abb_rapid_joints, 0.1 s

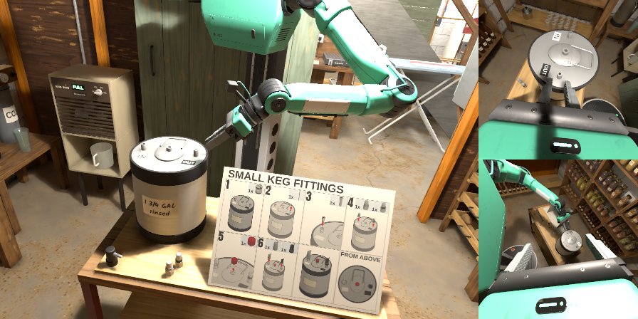R joints 85 38 -27 141 -72 89 7, 319 -80 749, 24 71 -66, 93 3 37, 110. L joints 18 54 -38 116 -115 46 -19, 538 200 300, 44 -60 -67, -83 -55 -5, 24. Torso joints 863. Base. Camera 1149 655 687, -75 -44 -49, -54 84 8
T_ROB_R: MoveAbsJ [85.1,37.6,-27.1,140.7,-72.5,89.2,6.9], vmax, fine, tool0;
T_ROB_R: g_MoveTo 110.0;
T_ROB_L: MoveAbsJ [18.3,53.7,-37.6,116.2,-115.5,46.0,-19.5], vmax, fine, tool0;
T_ROB_L: g_MoveTo 24.0;
Set_torso [862.6];
Set_base [0.0,0.0,0.0];

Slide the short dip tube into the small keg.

T_ROB_L: MoveAbsJ [17.5,55.0,-39.3,120.8,-132.6,57.4,-5.5], vmax, fine, tool0;
T_ROB_L: g_MoveTo 28.0;
